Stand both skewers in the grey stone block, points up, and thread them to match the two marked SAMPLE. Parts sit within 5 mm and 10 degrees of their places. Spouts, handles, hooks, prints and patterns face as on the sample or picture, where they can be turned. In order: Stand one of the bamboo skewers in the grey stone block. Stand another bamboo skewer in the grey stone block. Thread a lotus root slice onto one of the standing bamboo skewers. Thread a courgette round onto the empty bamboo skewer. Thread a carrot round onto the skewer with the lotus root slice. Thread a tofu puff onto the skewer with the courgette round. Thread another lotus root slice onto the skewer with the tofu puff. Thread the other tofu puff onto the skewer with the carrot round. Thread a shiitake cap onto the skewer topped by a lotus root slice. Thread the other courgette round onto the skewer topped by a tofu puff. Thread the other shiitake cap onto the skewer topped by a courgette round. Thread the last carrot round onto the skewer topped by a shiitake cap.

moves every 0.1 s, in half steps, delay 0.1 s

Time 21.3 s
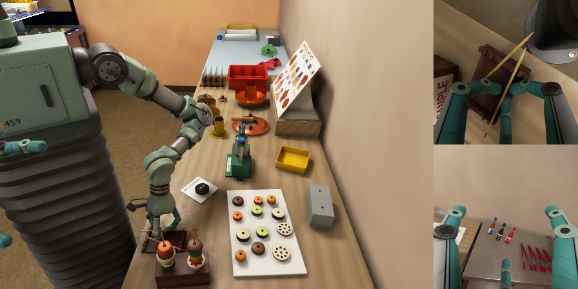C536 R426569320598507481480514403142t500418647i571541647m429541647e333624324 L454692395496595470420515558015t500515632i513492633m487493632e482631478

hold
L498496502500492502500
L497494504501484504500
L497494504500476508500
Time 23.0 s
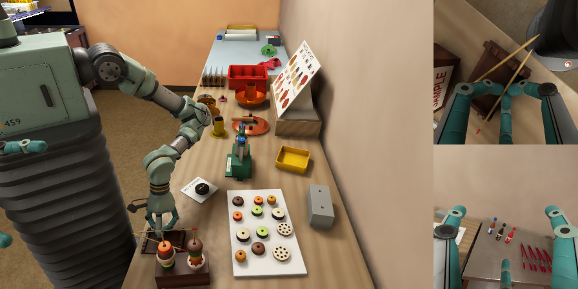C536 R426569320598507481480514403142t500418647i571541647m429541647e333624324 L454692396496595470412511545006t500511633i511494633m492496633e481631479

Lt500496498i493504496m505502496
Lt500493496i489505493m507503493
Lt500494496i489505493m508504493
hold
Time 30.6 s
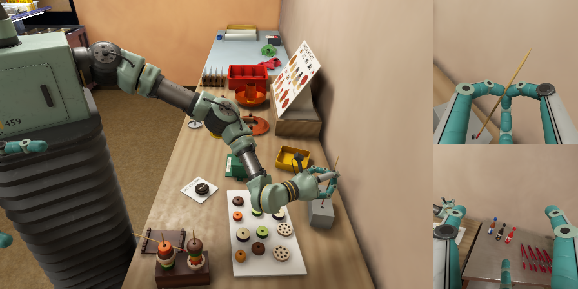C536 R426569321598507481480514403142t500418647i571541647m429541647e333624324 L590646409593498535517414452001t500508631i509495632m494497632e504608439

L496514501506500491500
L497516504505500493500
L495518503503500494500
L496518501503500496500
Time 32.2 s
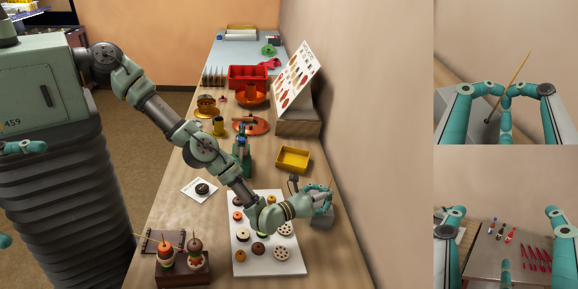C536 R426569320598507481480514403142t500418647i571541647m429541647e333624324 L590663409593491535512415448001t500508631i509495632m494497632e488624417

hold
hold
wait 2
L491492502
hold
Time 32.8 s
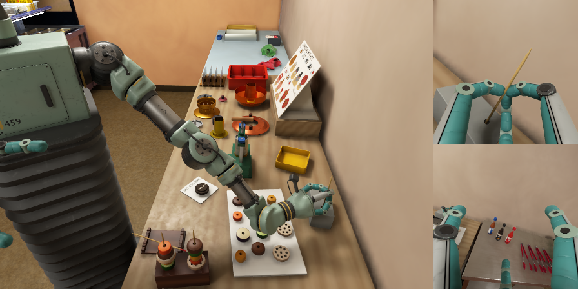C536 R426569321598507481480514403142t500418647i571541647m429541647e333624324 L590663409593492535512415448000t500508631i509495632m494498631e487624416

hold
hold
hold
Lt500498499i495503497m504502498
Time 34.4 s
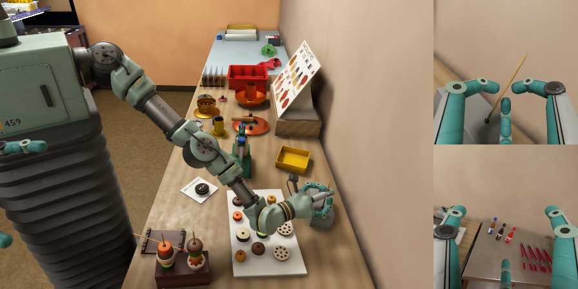C536 R426569320598507481480514403142t500418647i571541647m429541647e333624324 L590663409593491535512415448023t500519632i517490632m483490632e488624417

L449484490498500502500t500497499i496502498m504503498
L442488495491498504500t500502501i500500501m500499501
L435494502482498509500
L429502509473496515500e525484570
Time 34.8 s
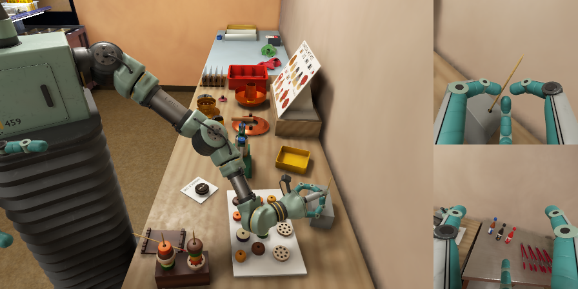C536 R426569321598507481480514403142t500418647i571541647m429541647e333624324 L583662407593494536514414450017t500517632i515491631m486492631e494621428

L425510518464496517500e522486574
L426514524459492521500
L427518529455490522500
L431518529455488522500
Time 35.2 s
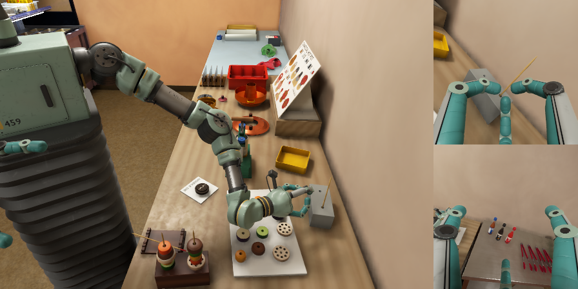C536 R426569321598507481480514403142t500418647i571541647m429541647e333624324 L572665410592510538523408467020t500518633i515491632m485491632e498618441

L433518530455488522500
L433518528455486520500
L433518528455484520500
L432518526455482520500
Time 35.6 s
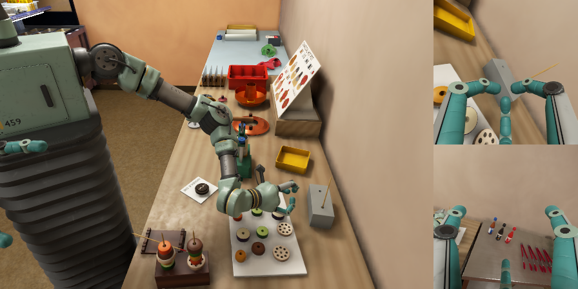C536 R426569321598507481480514403142t500418647i571541647m429541647e333624324 L561669414587530539536407493020t500518633i515491632m485491632e499618452

L432516526457480520500
L428516523458478518500
L426516522460476519500
L423514520460474517500
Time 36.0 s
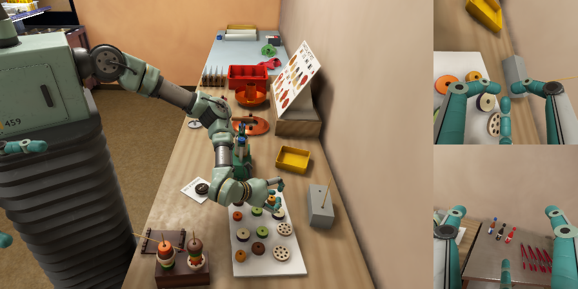C536 R426569321598507481480514403142t500418647i571541647m429541647e333624324 L550673418579549538545413519020t500518633i515491632m485491632e498617460

L422512515460472517500e494500529
L418510513460470517500
L417508510462468515500
L413506506462468515500
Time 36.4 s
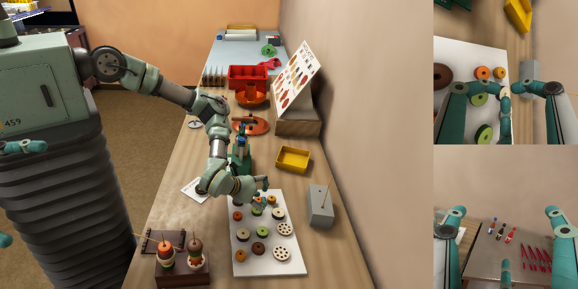C536 R426569321598507481480514403142t500418647i571541647m429541647e333624324 L538676420568564537548424544020t500518633i515491632m485491632e497617466

L410506503465466514500
L409504499465464514500
L407502496467464512500
L406500492467462512500
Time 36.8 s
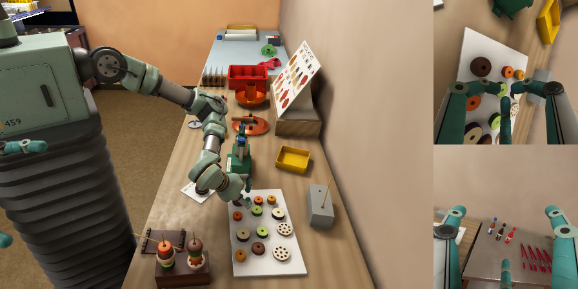C536 R426569321598507481480514403142t500418647i571541647m429541647e333624324 L523677421556576534543439566020t500518633i515491632m485491632e496618469

L405498488469460510500
L402496481469460510500e510494480
L403494477472458509500e521480467
L401494473474458509500e524476460
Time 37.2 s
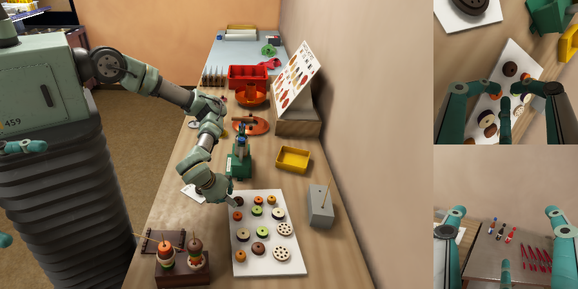C536 R426569321598507481480514403142t500418647i571541647m429541647e333624324 L508678418544584531530454583020t500518633i515491632m485491632e495620469

L402492471476456508500e519484453
L401490466476454508500e517488446
L401488463478454506500e515494442
L402486459478454506500
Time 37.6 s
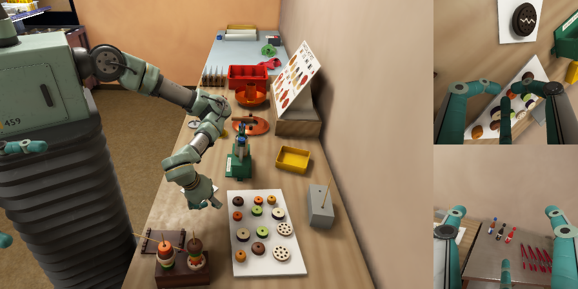C536 R426569320598507481480514403142t500418647i571541647m429541647e333624324 L493677413533590528510467594020t500518633i515491632m485491632e498616463

L403486455480454506500
L404486451480452506500e505500422
L404486449483452505500
L404486447483452505500
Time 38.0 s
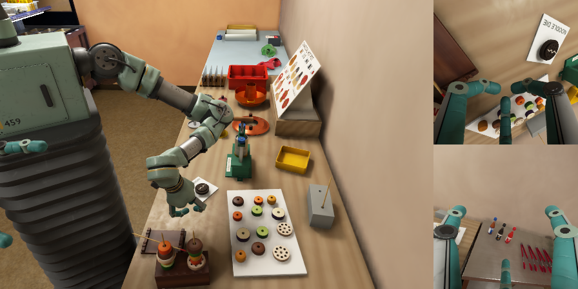C536 R426569321598507481480514403142t500418647i571541647m429541647e333624324 L477676406524594525487477597020t500518633i515491632m485491632e500616452

L405488445485452503500
L405490443485452503500
L406496441487450504500e474518413
L409502442489452504500e466526422
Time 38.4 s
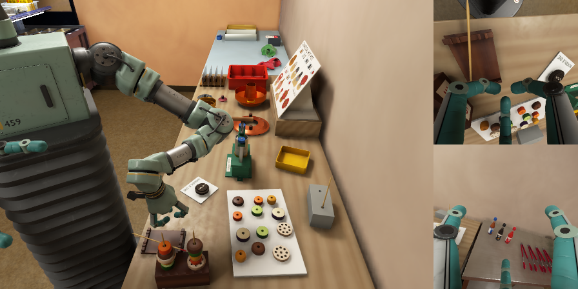C536 R426569320598507481480514403142t500418647i571541647m429541647e333624324 L462674397516596522462485591020t500518633i515491632m485491632e499617438

L415512445491454504500
L430526454491462502500
L447540467493472503500
L467540481496482501500
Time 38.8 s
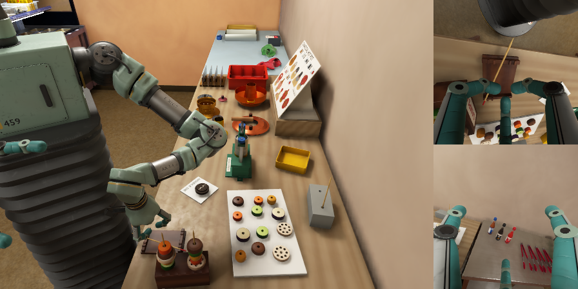C536 R426569320598507481480514403142t500418647i571541647m429541647e333624324 L449677388509597521442488580020t500518633i515491632m485491632e494621427

L483528493
hold
hold
hold
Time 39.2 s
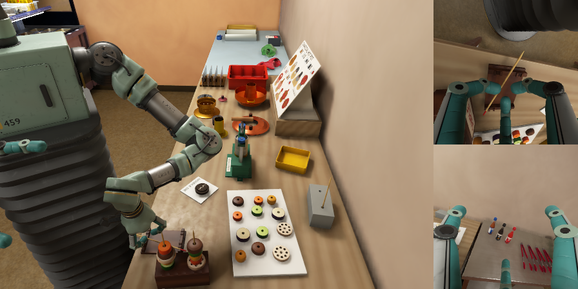C536 R426569320598507481480514403142t500418647i571541647m429541647e333624324 L447682386507598520437489577020t500518633i515491632m485491632e490625426

hold
hold
hold
L502500500
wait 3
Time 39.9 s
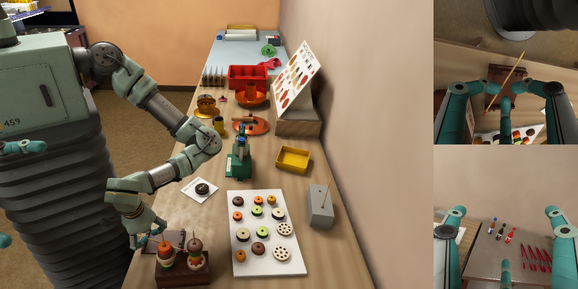C536 R426569320598507481480514403142t500418647i571541647m429541647e333624324 L447682386507598520437489577020t500518633i515491632m485491632e490626426

L502500500
L510510502
L520524502
L528536503500498500500e489526535
L529542506
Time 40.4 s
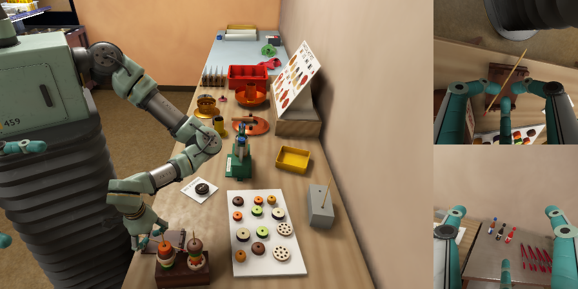C536 R426569320598507481480514403142t500418647i571541647m429541647e333624324 L448683386507598520437489577020t500518633i515491632m485491632e490626427

L523538507498496500500
L515532507498498500500
hold
hold
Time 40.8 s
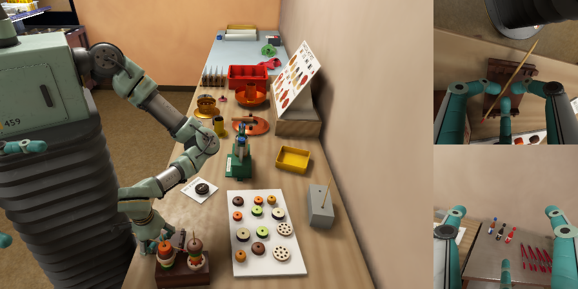C536 R426569320598507481480514403142t500418647i571541647m429541647e333624324 L452690387507598520436489576020t500518633i515491632m485491632e488630433

hold
hold
L498498502t500496500i497502500m503502500
Lt500495500i496502500m504503500
Lt500495500
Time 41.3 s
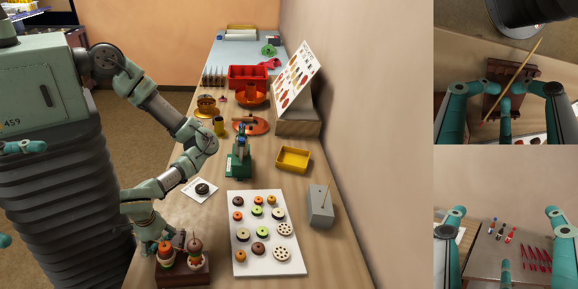C536 R426569320598507481480514403142t500418647i571541647m429541647e333624324 L453691387507598519436489576019t500517633i515491632m485491632e487631434

Lt500495500i496502500m504503500
Lt500496500i496502500m504502500
Lt500496500i496503500m504502500
Lt500501500i501500500m504502500
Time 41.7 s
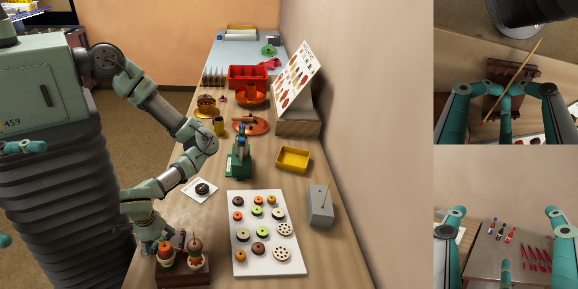C536 R426569320598507481480514403142t500418647i571541647m429541647e333624324 L453691387507598519436489576008t500511633i511493633m490494633e487631434

Lt500501500m505503500
hold
Lt500498499i497501499m502501498
Lt500495497i493504496m504502495
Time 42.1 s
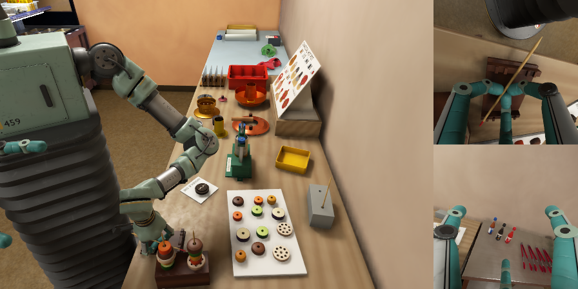C536 R426569320598507481480514403142t500418647i571541647m429541647e333624324 L453691387507598519436489576006t500511633i512494633m493497633e487631434

Lt500493496i490505494m507503493
Lt500494496i490505493m508504493
Lt500497498i493503496m505502497
hold
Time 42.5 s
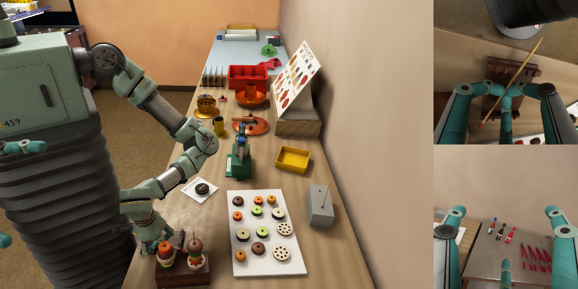C536 R426569320598507481480514403142t500418647i571541647m429541647e333624324 L453691387507598519436489576002t500508631i510494632m494497631e487631434

hold
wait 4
L500484502
L503466505500502500500
L513440509502510498500
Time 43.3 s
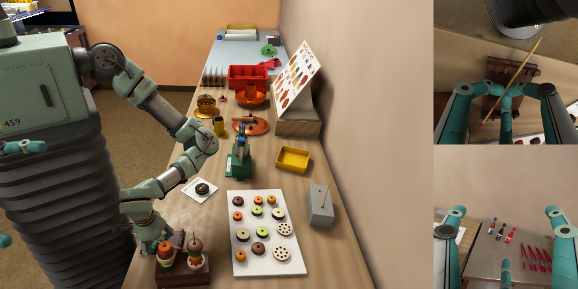C536 R426569320598507481480514403142t500418647i571541647m429541647e333624324 L453691387507598519436489576002t500509632i510494632m494498631e487631434

L523424517504518499500
L540416526506528499500e547438497
L554420535509538498500e549436511
L567428542511544498500e544440525
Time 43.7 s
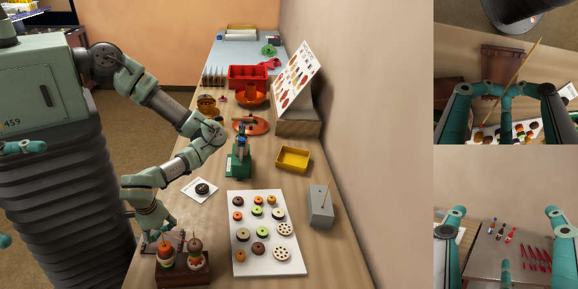C536 R426569320598507481480514403142t500418647i571541647m429541647e333624324 L457680389509597520444488582002t500509632i510494632m494498631e493623432

L573440543513548496500
L575450543515550497500
L578460542515550497500
L578466542517550497500e531450541
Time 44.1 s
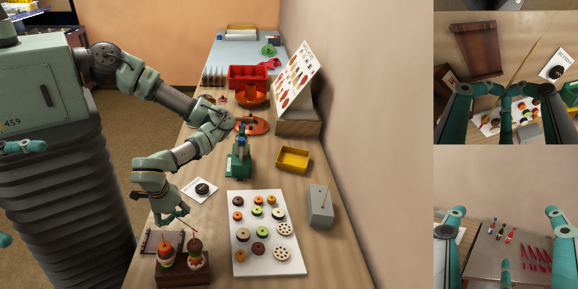C536 R426569321598507481480514403142t500418647i571541647m429541647e333624324 L469670396516596523467483593002t500509632i510494632m494498631e500614438

L579470542517550495500
L580472540517550495500
L580476540517548495500
L582478538519548496500e516464546
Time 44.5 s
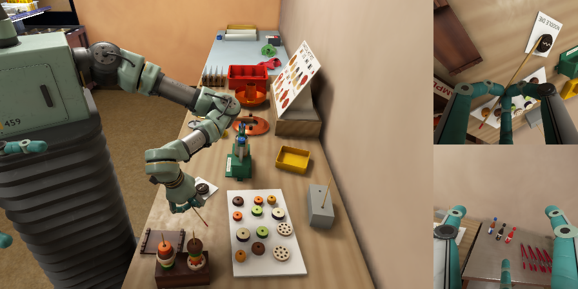C536 R426569320598507481480514403142t500418647i571541647m429541647e333624324 L482666402525593526493475597002t500509632i510494632m494498631e505607445

L582480538520548494500
L585482535522548494500
L585482533522548492500
L585484533522548492500
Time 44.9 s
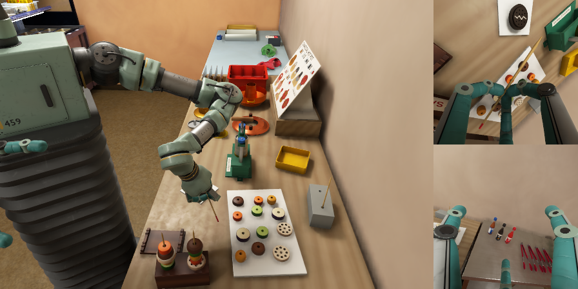C536 R426569321598507481480514403142t500418647i571541647m429541647e333624324 L496663408535590528517465592002t500509632i510494632m494498631e507601453

L586484531522546492500
L588484529522546490500
L590484528524546490500
L590486528525546488500
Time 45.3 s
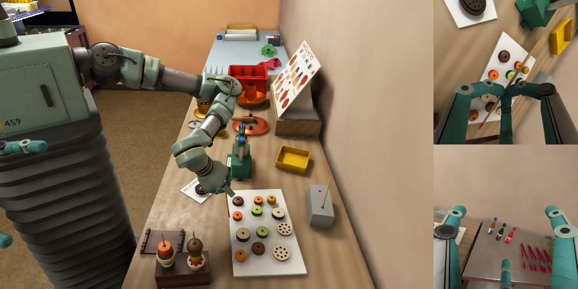C536 R426569321598507481480514403142t500418647i571541647m429541647e333624324 L510661413546584528537453580002t500509632i510494632m494498631e507599460

L589486525525544487500
L589486525525544487500
L590486521525544485500e495492534
L590484521528542483500e494496531
